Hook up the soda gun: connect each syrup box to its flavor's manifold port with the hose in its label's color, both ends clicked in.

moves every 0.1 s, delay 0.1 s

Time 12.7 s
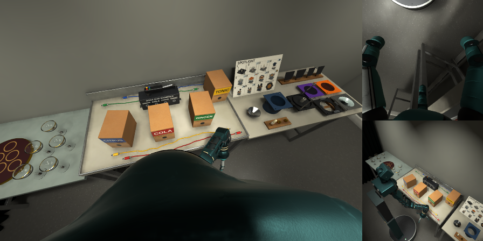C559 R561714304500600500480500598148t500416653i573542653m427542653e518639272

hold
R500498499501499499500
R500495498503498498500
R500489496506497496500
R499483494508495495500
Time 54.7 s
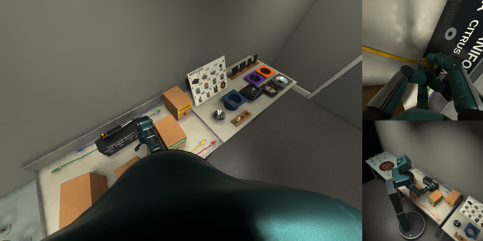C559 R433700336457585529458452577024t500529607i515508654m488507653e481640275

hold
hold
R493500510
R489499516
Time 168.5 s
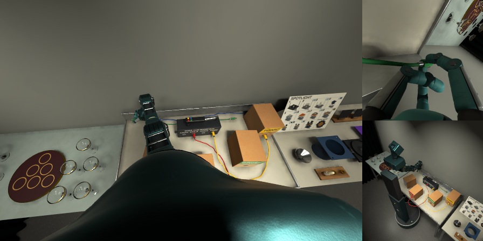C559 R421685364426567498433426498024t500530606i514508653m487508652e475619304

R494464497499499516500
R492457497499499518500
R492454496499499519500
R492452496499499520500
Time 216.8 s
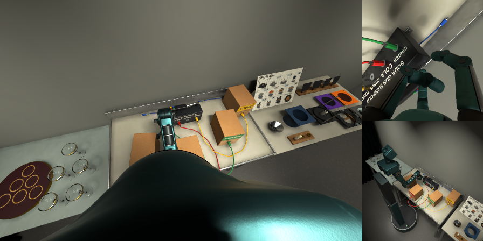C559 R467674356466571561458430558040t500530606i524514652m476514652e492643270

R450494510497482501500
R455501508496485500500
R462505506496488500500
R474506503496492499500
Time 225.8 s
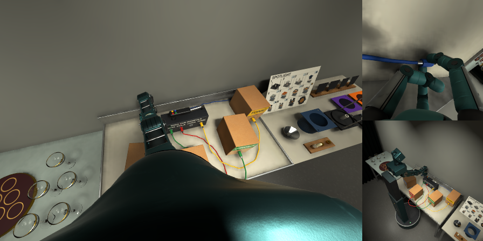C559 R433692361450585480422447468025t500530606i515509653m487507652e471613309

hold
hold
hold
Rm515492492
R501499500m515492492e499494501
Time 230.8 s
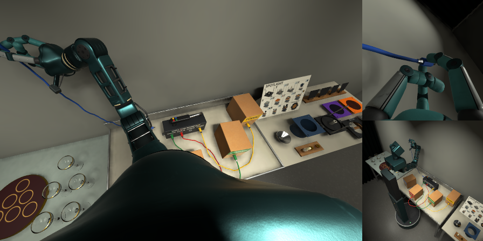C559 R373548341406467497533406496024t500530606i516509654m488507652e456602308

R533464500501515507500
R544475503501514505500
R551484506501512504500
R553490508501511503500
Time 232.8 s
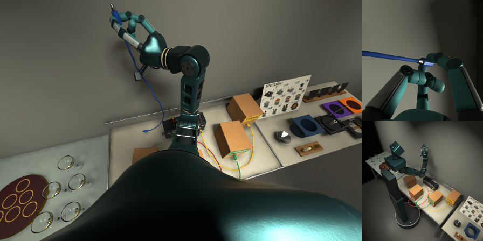C559 R457539354422454543537411473024t500530606i516509654m489507652e507614311

hold
hold
R500500500
hold
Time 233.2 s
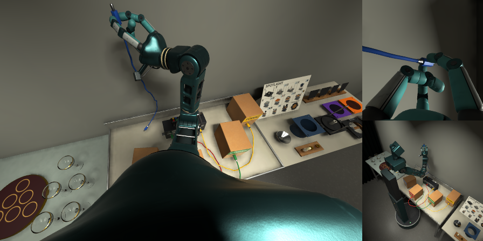C559 R457539354422454543537411473024t500529606i516509654m489507652e507614311

hold
hold
hold
hold
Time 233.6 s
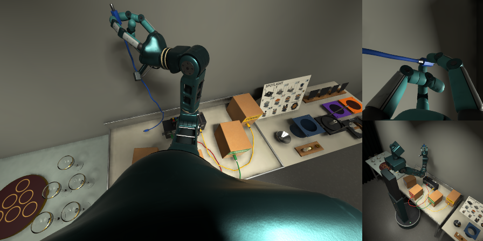C559 R457539354422454543537411473024t500530606i516509654m489507652e507614311

hold
hold
hold
hold
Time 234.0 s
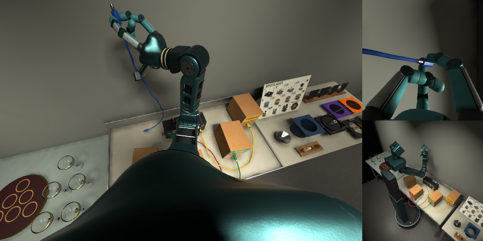C559 R457539354422454543537411473024t500530606i516509654m489507652e507614311

hold
hold
hold
hold
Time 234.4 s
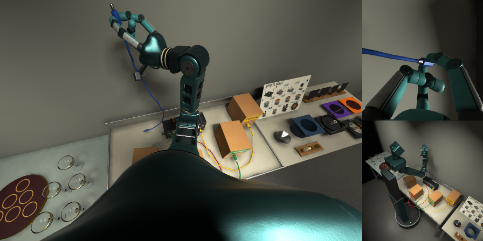C559 R457539354422454543537411473024t500530606i516509654m489507652e507614311

hold
hold
hold
B495500500
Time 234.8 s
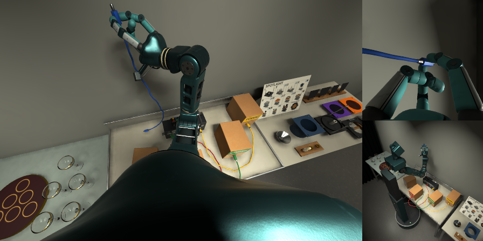C559 R457539354422454543537411473024t500530606i516509654m489507652e507614311

B483500500
B469500500
R501497492501500500500 B457500500
B448500500
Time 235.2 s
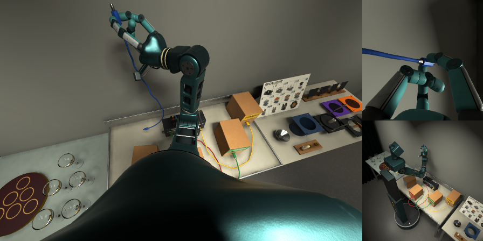C560 R457540354422455543537411474024t500529606i516509654m489507652e507614309

R502497492 B442500500
B439500500
B440500500
B445500500
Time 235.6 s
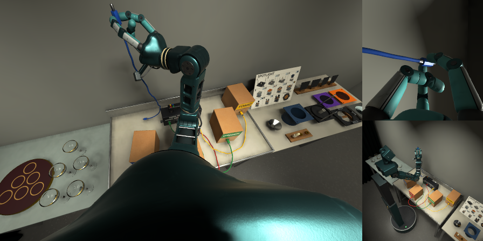C559 R457539355422454543537411473024t500530606i516509654m489507652e507614309

B454500500
B465500500
B478500500
B491500500
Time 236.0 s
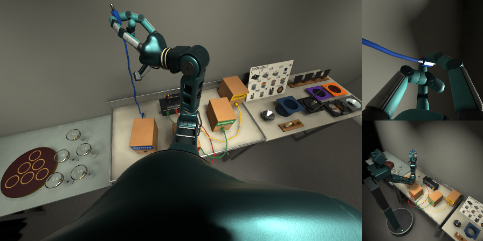C559 R457539355422454543537411473024t500529606i516509654m489507652e507614313

hold
hold
hold
hold
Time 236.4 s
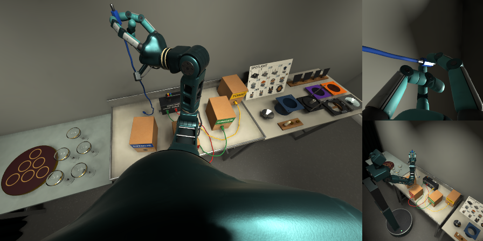C559 R457539354422454543537411473024t500530606i516509654m489507652e507614311

hold
hold
hold
hold
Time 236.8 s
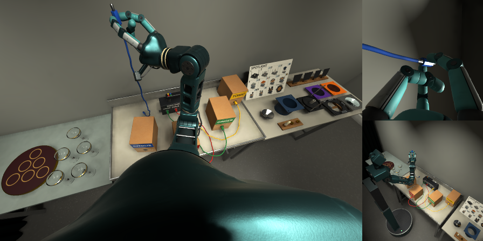C559 R457539355422454543537411473024t500530606i516509654m489507652e507614312

hold
hold
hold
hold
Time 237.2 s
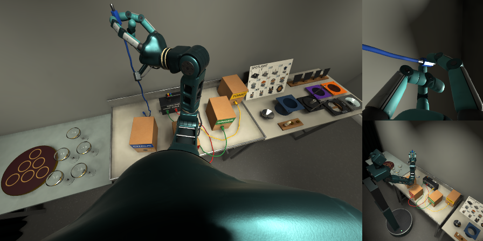C559 R457539354422454543537411473024t500530606i516509654m489507652e507614311

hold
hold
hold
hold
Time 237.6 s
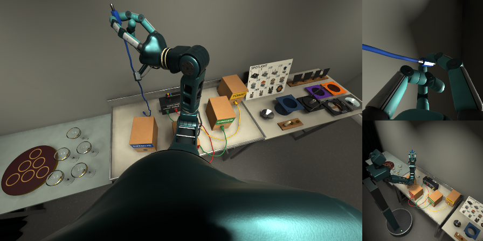C559 R457539355422454543537411473024t500530606i516509654m489507652e507614311

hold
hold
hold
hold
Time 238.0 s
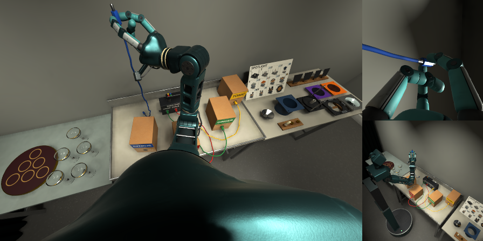C559 R457539355422454543537411473024t500529606i516509654m489507652e507614312

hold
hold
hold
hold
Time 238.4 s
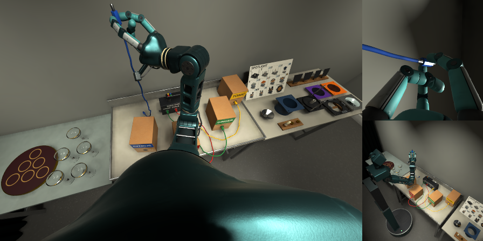C559 R457539354422454543537411473024t500530606i516509654m489507652e507614311

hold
R504505499
R509512498501500501500
R517520497501501501500
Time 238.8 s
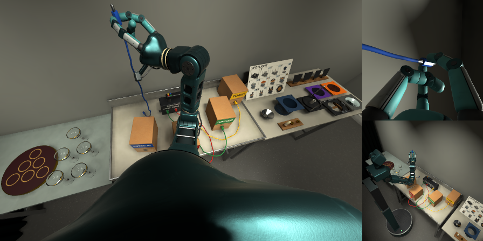C559 R458540354422454543537411473024t500529606i516509654m489507652e507615311

R523528495502501501500
R527537492502501502500
R528543490
R525546487501499501500
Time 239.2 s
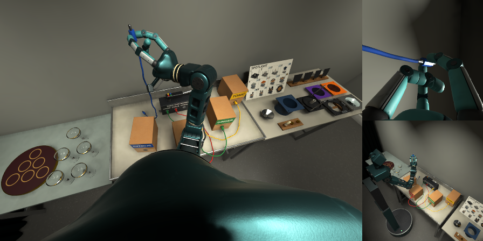C559 R469554352424451543539413470024t500530606i516509654m489507652e512629294

R521548484501498500500
R517549482500497499500
R514549480499497498500
R512548478499497498500
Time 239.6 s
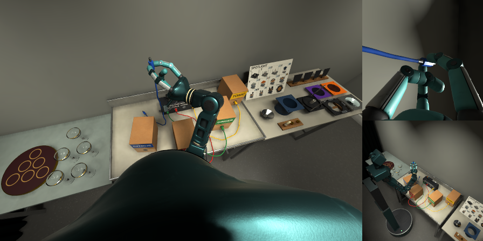C559 R477573345423451541540413471024t500530606i516509654m489507652e512638280

R511548477498496497500
R510548476498496496500
R509548476498498496500
R507548476498499496500
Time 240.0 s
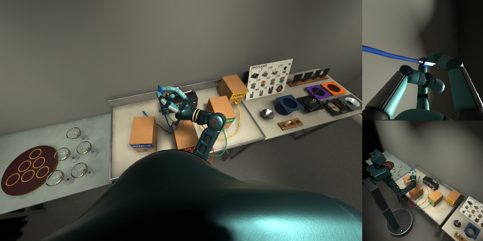C559 R482594335419455538537411475024t500530606i516509654m489507652e508644263

R506548475498500495500
R506548474498501495500
R505548474498502495500
R503547474497503494500
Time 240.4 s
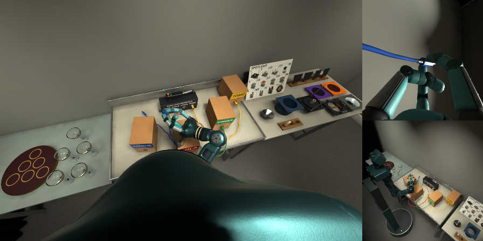C559 R485616324417461539532408477024t500530606i516509654m489507652e501646249

R502547473497504493500
R500547473497504492500
R497546474496503490500
R493545478494501487500
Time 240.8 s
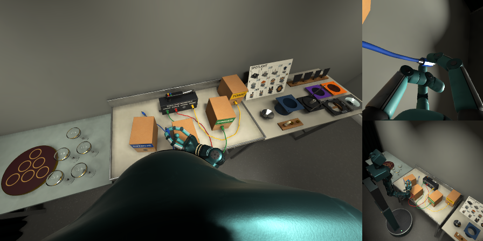C559 R486637312416471545522405480024t500529606i516509654m489507652e490646239

R490542482492498484500
R488532488492495483500
R486523492492493484500
R484518494493493484500
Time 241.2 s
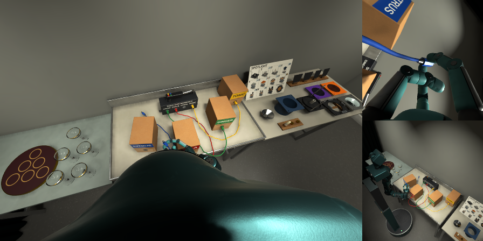C559 R482655304411495545501401490024t500530606i516509654m489506652e483645233

R484514495493493484500
R483512497493492483500
R482511497494492483500
R482510497494492484500
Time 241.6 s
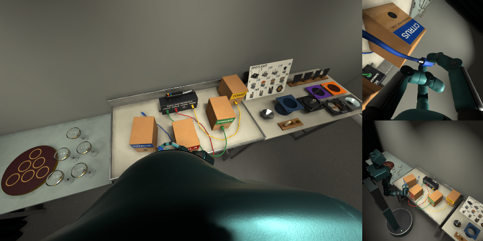C559 R474663302408521534477403500024t500529606i516509654m489506652e486644229

R481510497494493484500
R480510497494494483500
R478511497494495483500
R477514497494498483500
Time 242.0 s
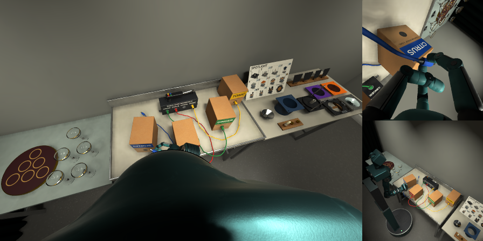C559 R466668300414547521453412504024t500530606i516509654m489506652e493644227

R476516496495502483500
R478516495496509487500
R482515495496514491500
R487513495497517494500
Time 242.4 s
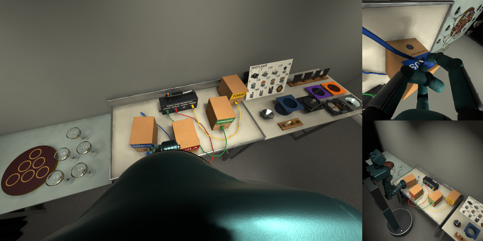C559 R457675298429567520434426514024t500530606i516509654m489506652e501645229

R489510496497518495500
R491509496497519497500
R492509497498519498500
R493508497498519498500
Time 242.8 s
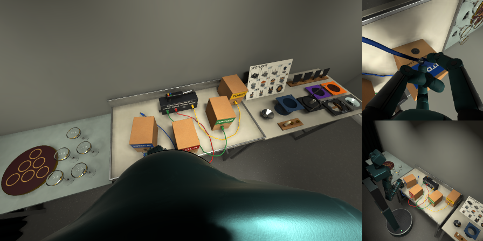C559 R452680297442574534435432534024t500530606i516509654m489506652e507644229

R493507497498519499500
R493507498499519499500
R493506498499519499500
R493506498499519500500
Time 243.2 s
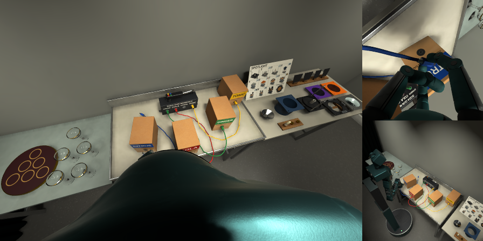C559 R449684296455576548446435553024t500530606i516509654m489506652e510645232

R494506498498519500500
R494506499499519500500
R494506499499519500500
R494506499499519501500
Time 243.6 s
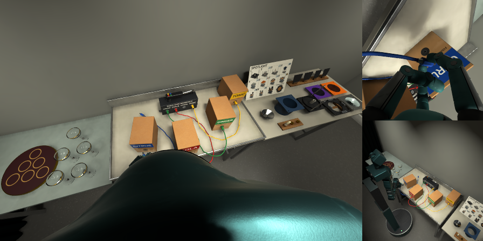C559 R447687296471577557463436567024t500529606i516509654m489506652e509645237

R494505500499518501500
R495504500499516500500
R496504500500514500500
R497503500500510500500
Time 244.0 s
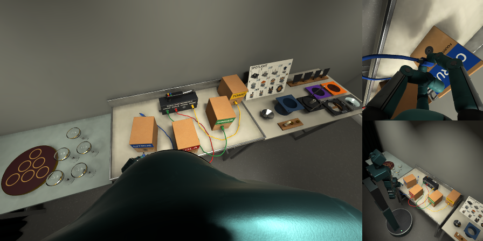C559 R445689296487577562483437575024t500530606i516509654m489506652e505646241

R498502500500507500500
hold
hold
hold
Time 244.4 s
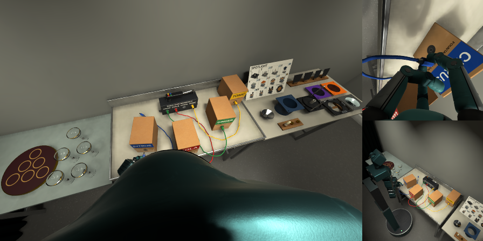C559 R444690296494577563491436577024t500529606i516509654m489506652e503646242

R499504501497500500500
R498508503495500500500
R497514506492499500500
R497519508489499499500
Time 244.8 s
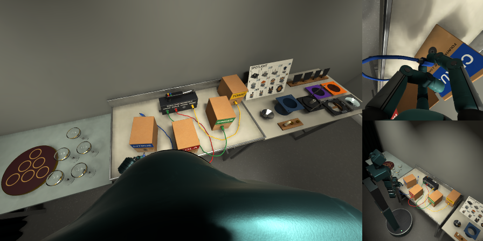C559 R443692296494579561491439579024t500530606i516509654m489506652e501646243

R497519510490499499500
R497516511493499500500
R498509511
R499503510499500500500
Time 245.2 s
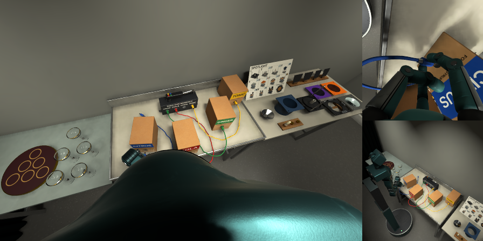C559 R442700300494587549490451586024t500530606i516509654m489506652e496646246

R500500510
R500499509
R499499509
R499500509
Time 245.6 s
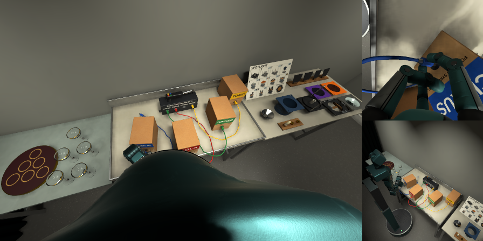C559 R442701304494587548489452587024t500530606i516509654m489506652e493646249

hold
R500500505
hold
hold
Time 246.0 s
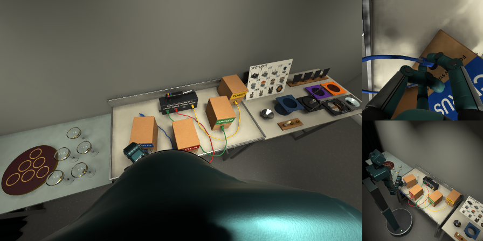C559 R442701306494588548489452587024t500530606i516509654m489506652e492646250

R499500511
R499500517
R499499516
hold
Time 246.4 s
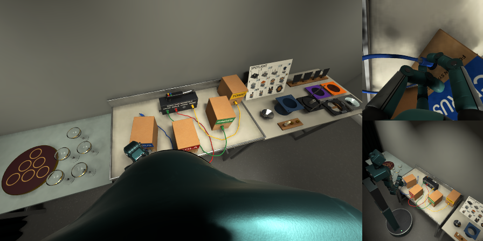C559 R442701308494588547489452587023t500529606i516509654m490506652e491646252

hold
R499500505
R499500500
R500500497
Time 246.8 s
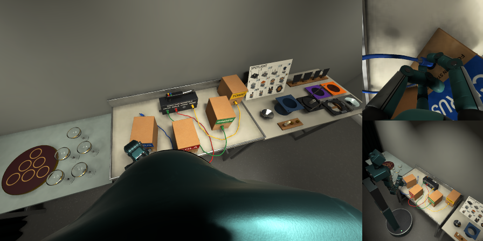C559 R442701308494588547489452587024t500530606i516509654m489506652e491646252

R500500494
hold
hold
hold
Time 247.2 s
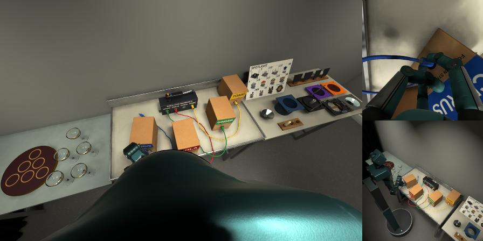C559 R441701306494587549490451587024t500529606i516509654m489506652e492646249

R500500495i508505500m490506499
Ri512507500
R501500496i511506499m490506498
Rm489506500
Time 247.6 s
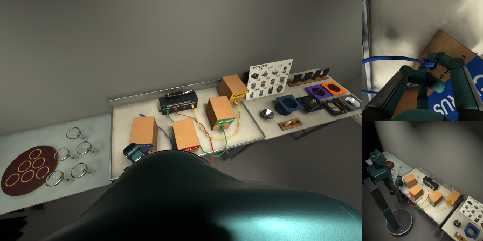C559 R441701305494587548490451587032t500530606i520512654m484509651e493646249

Ri500500499m495503501
R500500501i497499499
Rm501500501
hold
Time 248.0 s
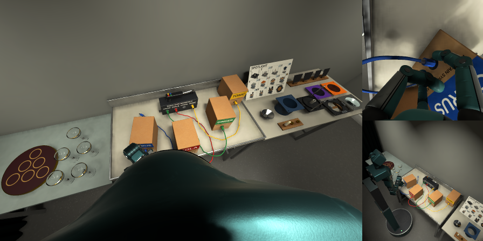C559 R442701305494587548490451587042t500529606i526515653m475514652e493646249

hold
R500496498502500501500
R501492496504500503500
R501487495507500505500
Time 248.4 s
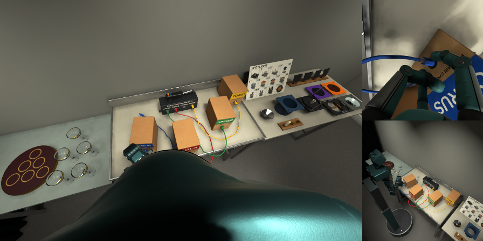C559 R442700305493586550490450586040t500530606i524514653m476514652e493646249

R501482494510499507500
R501479494512496507500
R501478494514493506500
R501478495515491505500
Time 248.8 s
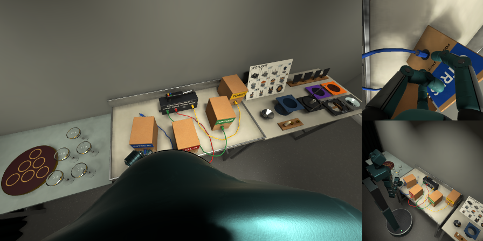C559 R442691303483576562492436577040t500529606i524514653m476514652e501646242

R500478495515491505500
R499478497516491504500
R499478500517491503500
R499476503517491502500
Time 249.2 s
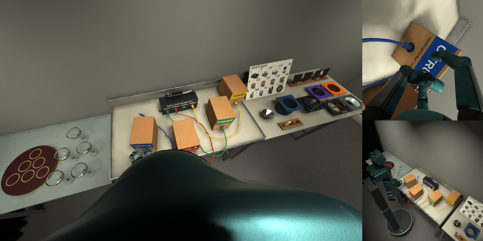C559 R441681302469559575487419558040t500530606i524514653m476514652e512645236

R498474506516490499500
R497473512515489496500
R496472518514488495500
R495475525512488493500
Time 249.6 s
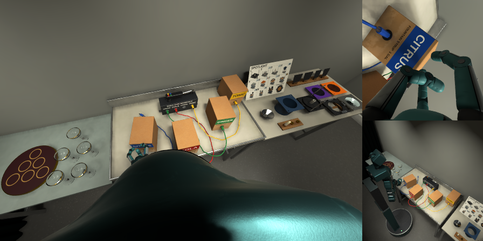C559 R440669306458541581477409535040t500530606i524514653m476514652e517643235

R494479532511488491500
R492486537509487490500
R491492539507487489500
R492497537502488488500
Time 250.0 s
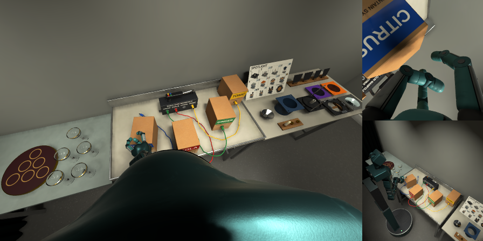C559 R437661320447536577460409515040t500529606i524514653m476514652e508645236

R493500534496489486500
R493501532493489486500
R492501532492488487500
R493502532491487488500
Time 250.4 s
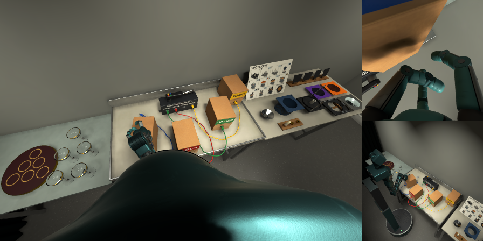C559 R434661335443551564441420511040t500530606i524514653m476514652e494646250

R493503531491488489500
R494503528491489491500
R495503524492490493500
R496502517494493496500
